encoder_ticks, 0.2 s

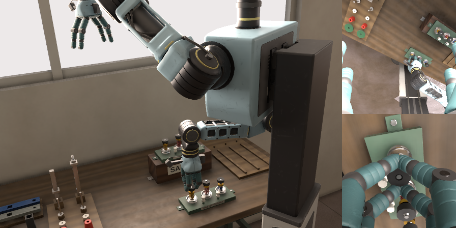R joints -9 1 -50 101 -6 -94 88, 244 17 82, 0 0 -100, 78 -63 -1, 0, tips 20 -4 130, 19 3 130, -19 5 130, -19 -2 130. L joints 131 5 -128 43 -40 101 -62, 559 116 606, 0 0 -100, 0 -100 0, 112, tips 19 66 131, 19 -66 131, -19 -66 131, -19 66 131. Torso joints 833. Base. Camera -323 847 777, 57 -73 -37, -80 -59 -5
1948,2055,1478,3192,1979,974,3054,0,20,-4,130,19,3,130,-19,5,130,-19,-2,130,3538,2107,586,2534,1596,3199,1344,112,19,66,131,19,-66,131,-19,-66,131,-19,66,131,833,0,0,2048

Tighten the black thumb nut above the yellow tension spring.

1911,2024,1510,3194,1930,982,3177,9,19,-14,131,19,14,131,-19,14,131,-19,-15,131,3539,2107,586,2535,1595,3198,1345,112,19,66,131,19,-66,131,-19,-66,131,-19,66,131,833,0,0,2048
